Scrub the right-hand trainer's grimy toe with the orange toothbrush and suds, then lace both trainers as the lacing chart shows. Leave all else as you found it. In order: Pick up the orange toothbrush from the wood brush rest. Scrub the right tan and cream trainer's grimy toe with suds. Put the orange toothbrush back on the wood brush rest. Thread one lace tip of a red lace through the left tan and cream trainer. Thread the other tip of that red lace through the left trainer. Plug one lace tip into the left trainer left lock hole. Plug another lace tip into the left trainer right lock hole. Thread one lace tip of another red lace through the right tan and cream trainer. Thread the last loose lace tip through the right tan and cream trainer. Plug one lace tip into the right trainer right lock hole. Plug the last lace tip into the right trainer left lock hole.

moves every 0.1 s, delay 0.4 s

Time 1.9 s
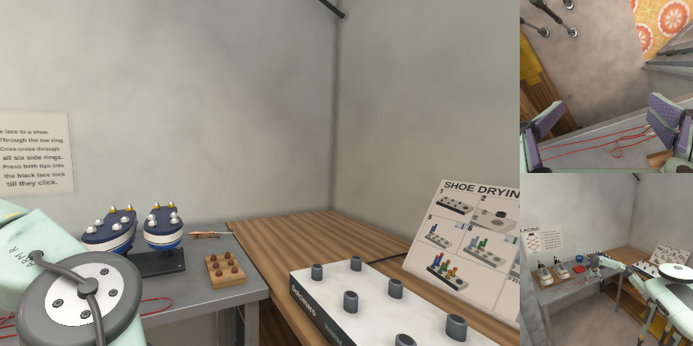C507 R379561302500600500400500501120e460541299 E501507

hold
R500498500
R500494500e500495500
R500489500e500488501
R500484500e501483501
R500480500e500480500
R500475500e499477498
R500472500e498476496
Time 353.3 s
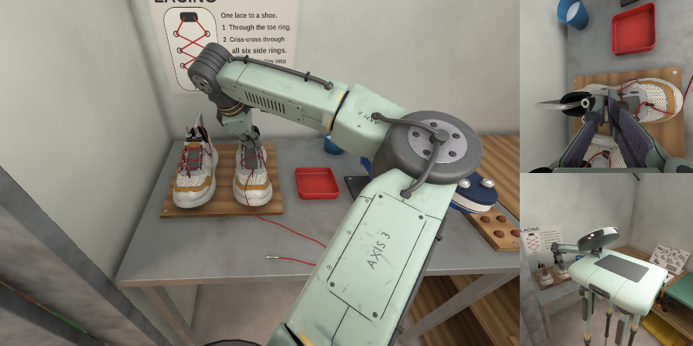C542 R500586382529587539500541409005e555542305 E483541

R497501501
R494502501
R492502501
R493502501500500500510
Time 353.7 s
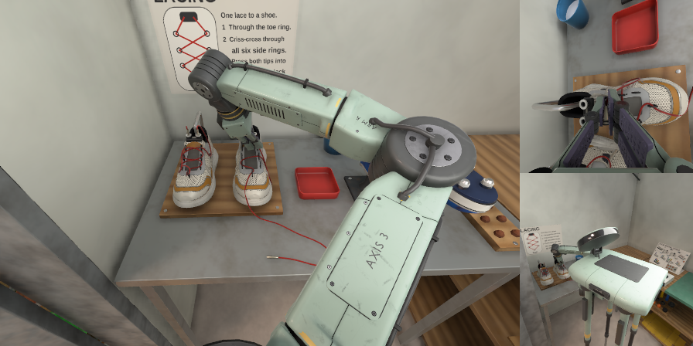C542 R500587383529587540500542409005e555544306 E483541

R495501501500500500504
R498499500501501501540
R497492497504507505536
R494487493507515510500
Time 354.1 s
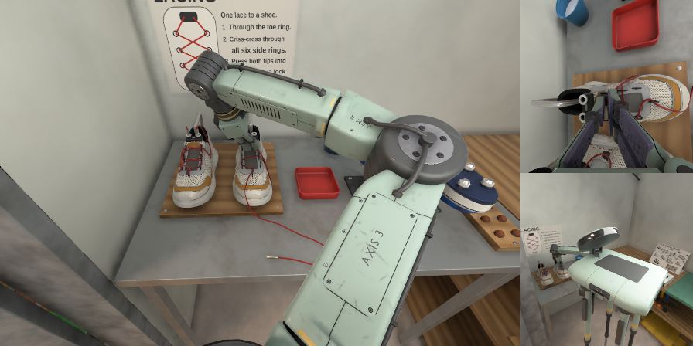C542 R497588383529587540500542409005e554545307 E483541

R493490493512525518500e507502495
R494497496515532524500e512509494
R495501498515535527500e514514494
R495502498514536529500e514518495
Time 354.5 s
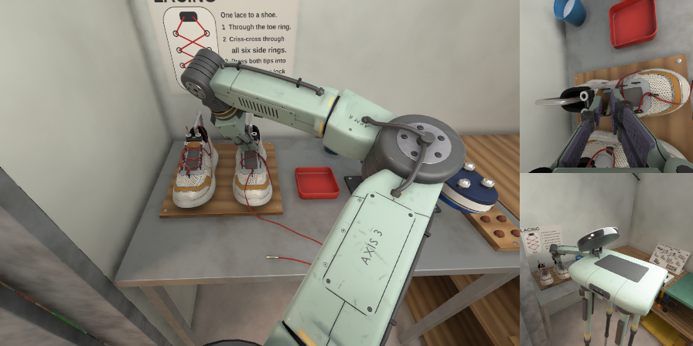C542 R496586382528587541491545411017e553545308 E483541

R495501499513535529500e513518495
R496501498512535530500
R495501498511535532500
R496501498510533531500
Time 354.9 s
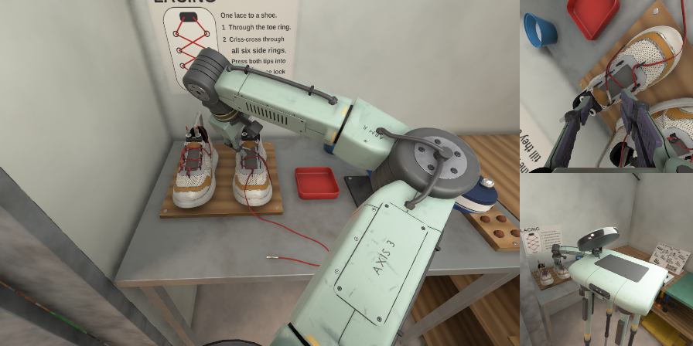C542 R493585381518586548437548439048e557548305 E483541

R497501499506520519500
hold
R500500500
hold
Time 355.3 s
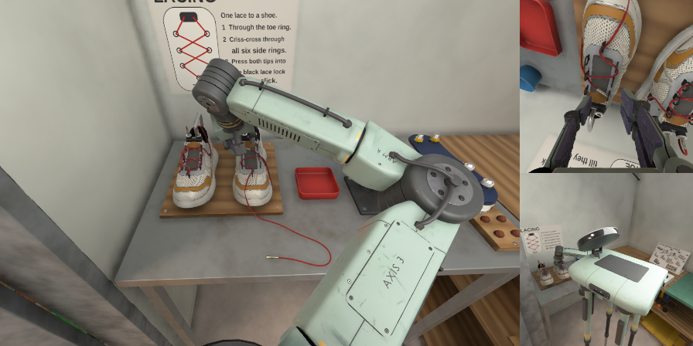C542 R491585380507582557402517488048e563557303 E483541

R501501500
R502508501
R503515503e503506498
R503515504e501504499
R502511504500501500500
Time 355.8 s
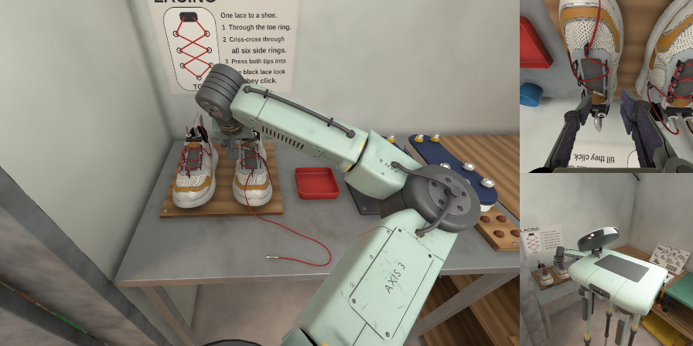C542 R491585380505581559400505500048e565562303 E483541

R497506504500501499500
R494502503500502498500
R492500502500501498500
R492500502500500500500
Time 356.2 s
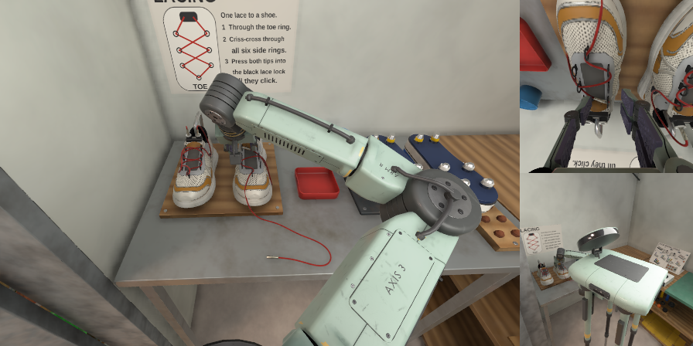C542 R492590381505581559400506500048e565563302 E483541

R491499502500497504500
R492497500500494508472
R496491494500496505500
R500484489499497498500
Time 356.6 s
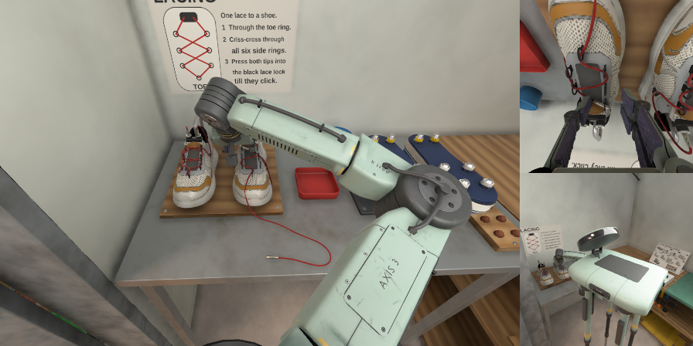C542 R490591382508581559400508503048e563563305 E483541

R500486492496487486500e495479501
R498494499493474478500e490475504
R497499503490468475500
R497499504490466475500
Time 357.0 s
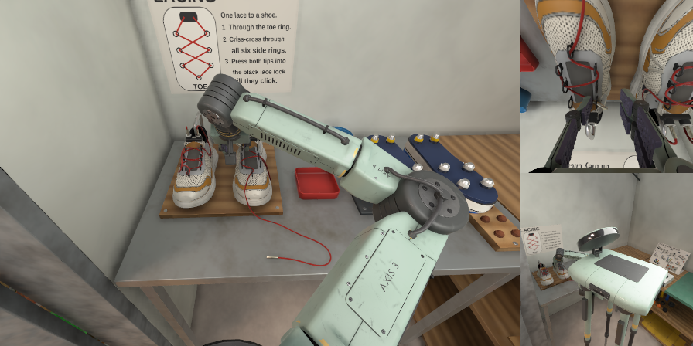C542 R487589381499581559400501497042e564565304 E483541

R496499504490465476500
R497499504489465477500e484486509
R497500504488465479500e483486509
R497499504488466481500e484490509
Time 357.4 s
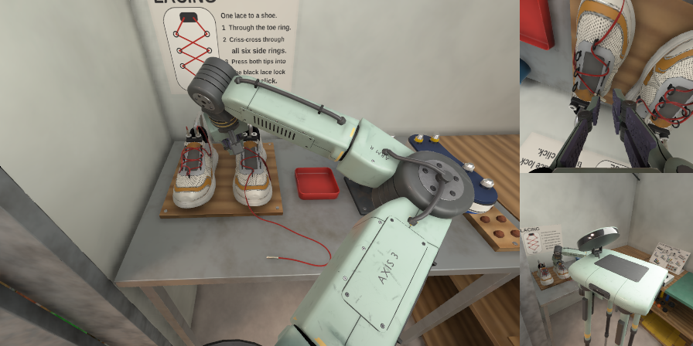C542 R487586380505585552410526466020e560556306 E483541

R498499502493478488500e489494506
R499500501498491495500
hold
hold
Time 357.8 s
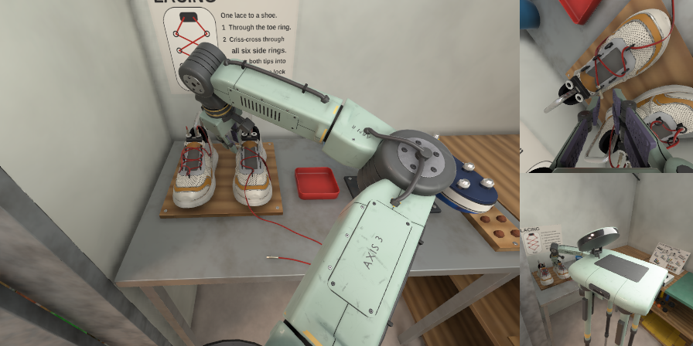C542 R485585381510591541451541423020e554550310 E483541

R499503503498506494494
R498506506496511487500
R496506508496513484500
R498506508497514483500
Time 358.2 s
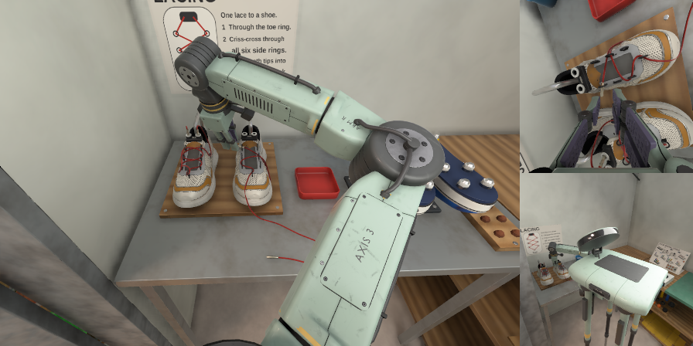C542 R485585382513592538473540412020e551549311 E483541

R498505508499513483500
R498505507499512484500
R501507505500507490500
R504509503500502496486
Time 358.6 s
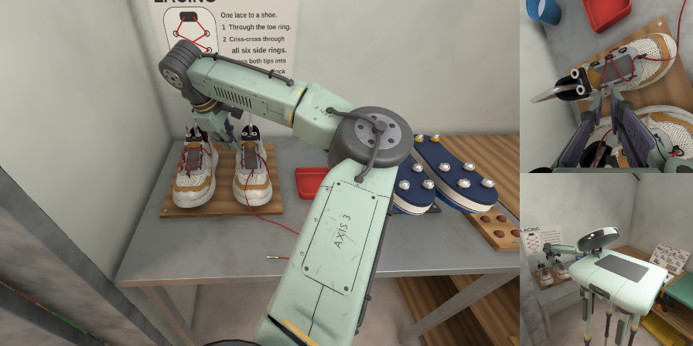C542 R484587384531590530468540414014e540545317 E483541

R505506502e502499499
hold
hold
hold
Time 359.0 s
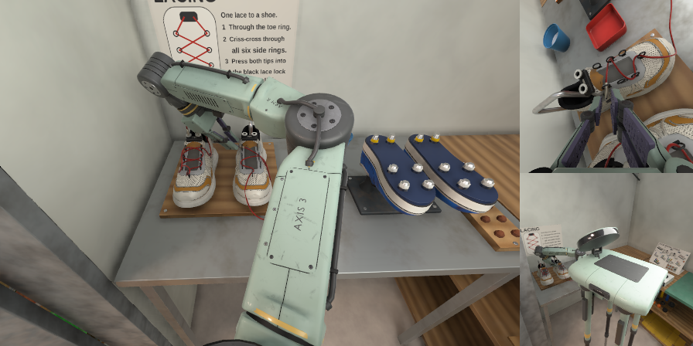C542 R484590387553582522463546419014e526544323 E483541

hold
hold
hold
R498500501
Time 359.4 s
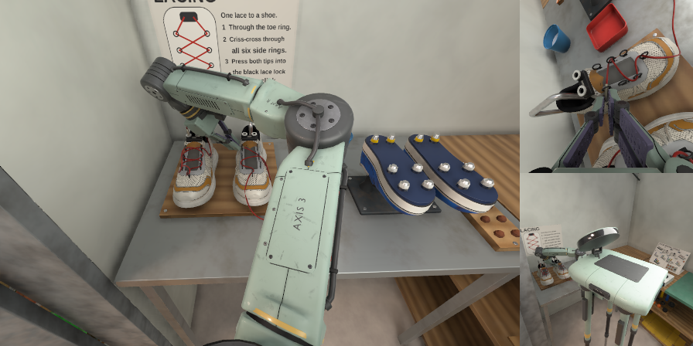C542 R485591388554581522464546419005e526544323 E483541

R496500502
R494499502
R495499501499498501500
R497499496493487506500
R498498490486474512500
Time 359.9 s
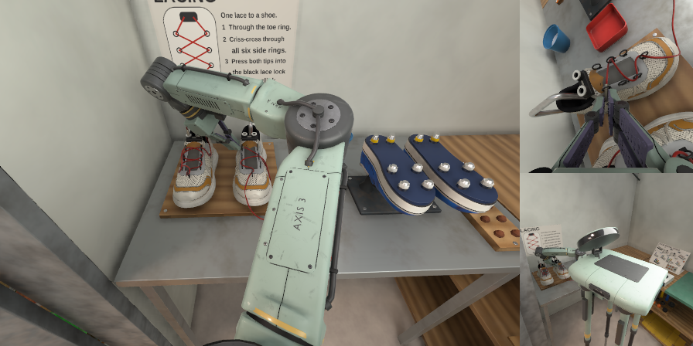C542 R485591388554582522463546419005e526544323 E483541

R499497487484467516500
R499498487485465517500e539511486
R498498488488464516500e537515486
R497498487491463516500e534521487
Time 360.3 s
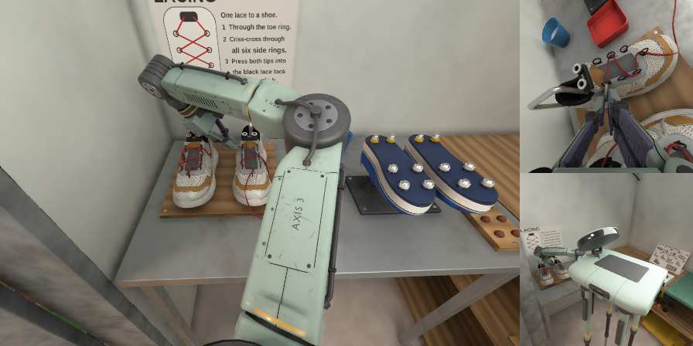C542 R483591387549584522469541414005e527544322 E483541

R497499485494462515500e532525487
R497501482496462512500e526525489
R495507474494461504500e515519494
R493514466493461496500e505503497
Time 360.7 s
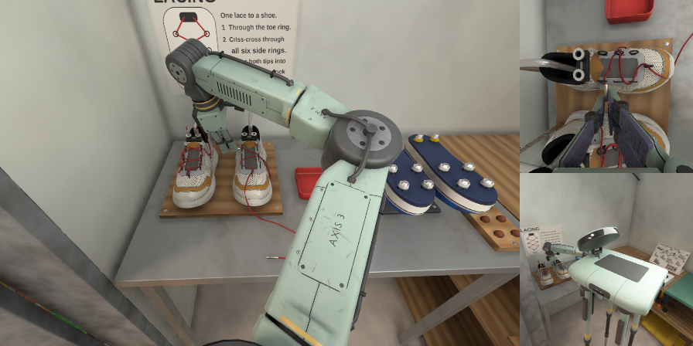C542 R482590382517596521510519402005e542549317 E483541

R492520460492464491500e502494497
R492522456492468491500e499493499
R492521458494478494500e503491495
R493521461496486497500e506493493
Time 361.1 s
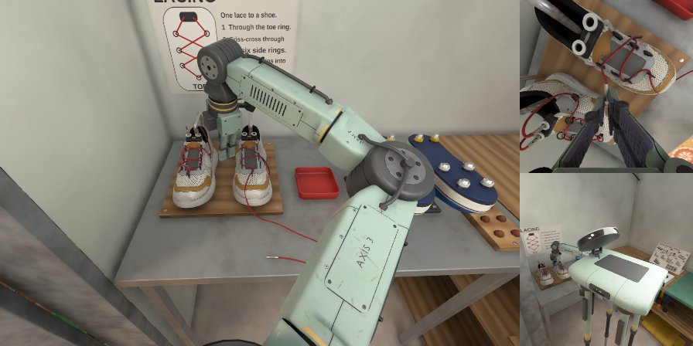C542 R481590375492598516554518418005e553558313 E483541

R493520463498493499500e508499493
R493521463499496500500e509505494
R493521464499496500500e507507496
R494519469499494500500
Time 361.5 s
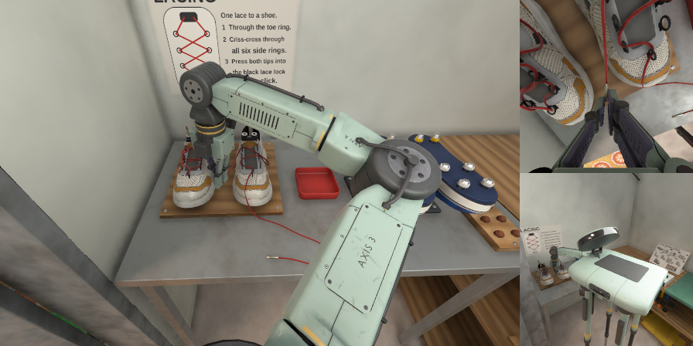C542 R477600356499600502590502456005e554555311 E483541

R498514495500484500500
R502508523500474500500
R503509530499474500500e494512508
R502511523500481500500
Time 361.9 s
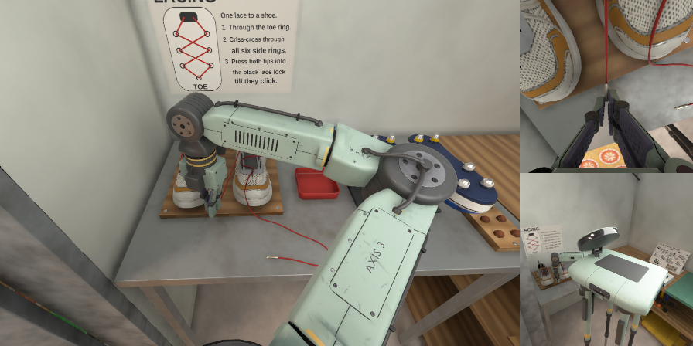C542 R474608340500600500593500464005e558556308 E483541

R501507513501489500500
hold
hold
hold
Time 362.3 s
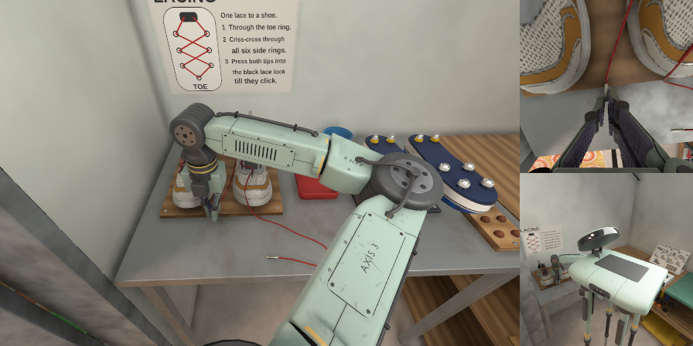C542 R473613342500600499599500490005e557562310 E483541

hold
R500500500500500500510
R500500500500500500506
hold
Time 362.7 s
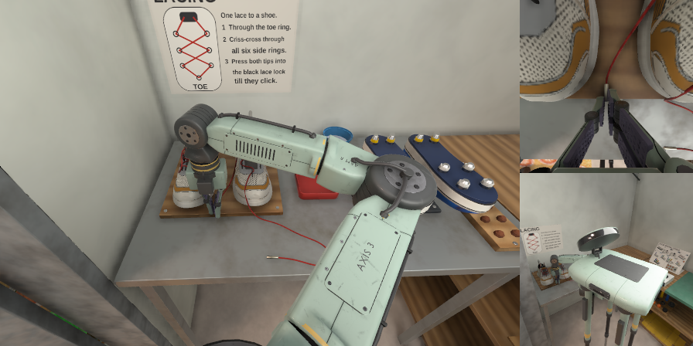C542 R474615347500600500600500504005e556563311 E483541

hold
R500494500500500500506
R500481500
R502474498500507500523
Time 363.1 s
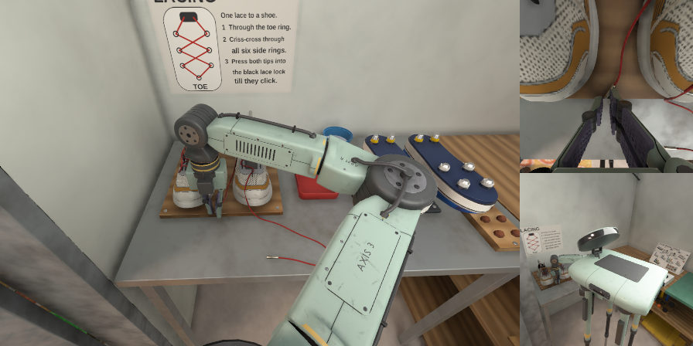C542 R474615347500600500600500504012e556563311 E483541

R505477493500521500500e504481492
R509485489500534500500e508482488
R511493487500541500500e511484485
R512498486499543500500e512486484
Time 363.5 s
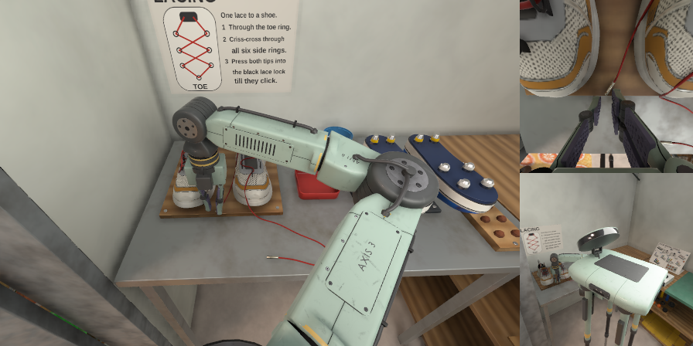C542 R474610347500600500600500502020e556562311 E483541

R512498486499545500500e511485483
R512498486500545500500e511484482
R511498486500544500500e510483481
R511498486499544500500e509483481
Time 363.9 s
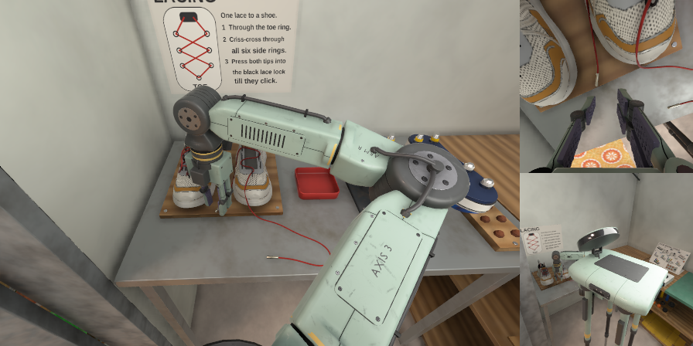C542 R478605342500600500589500454036e559555306 E483541

R512498486499545500500e511496484
R512498487500545500500e512501485
R513499487500546500500
R513500488500545500500e511501485
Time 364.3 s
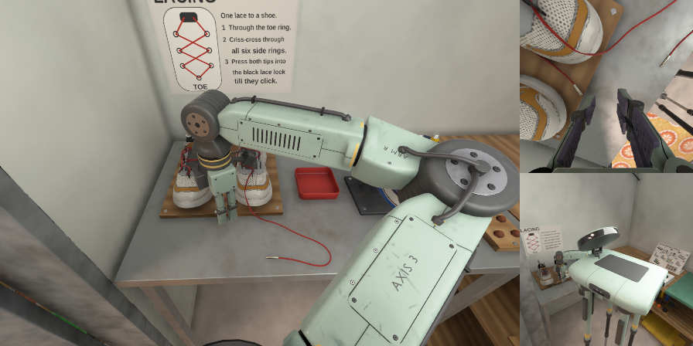C542 R483604336500600500541500409036e564548299 E483541

R514502489499545500500e511502485
R514504492499544500500e509498484
R515505493499546500500e510503485
R516504492500546500500e510502483
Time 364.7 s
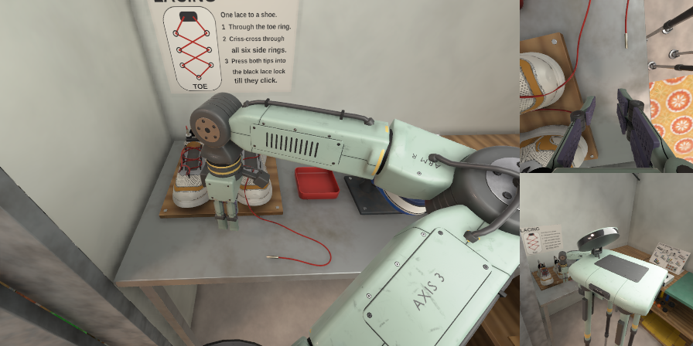C542 R488603330500600500475500403036e569545291 E483541

R516505493500546500500
R516505493500545499500e509501483
R515504493500544500500e508504484
R516504493500545500500e507496480
